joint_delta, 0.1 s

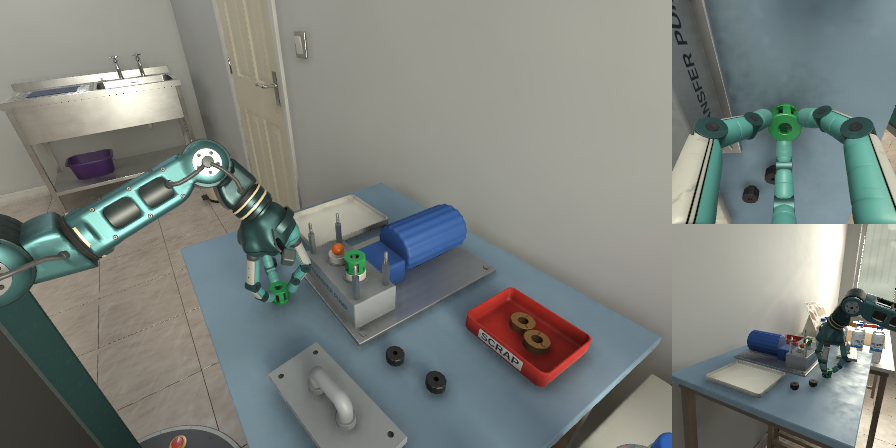R joints -57 2 104 -24 -74 -142, 313 280 31, 0 0 -100, -95 -32 0, 29, tips 0 -22 153, 21 12 152, -19 11 152. Torso joints 781. Base. Camera 590 -107 435, -32 79 -52, 94 34 -6

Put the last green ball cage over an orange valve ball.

R501500503501497498484t500511496i487493494m514492493 B500500500
